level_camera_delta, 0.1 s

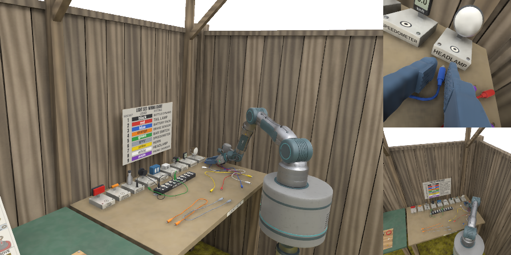R 162 753 2090, -81 37 46, 44 -12 89, 18. Base. Camera 1619, 1 23 97, 100 -5 0

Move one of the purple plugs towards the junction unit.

R508478499500500500516 B500500500
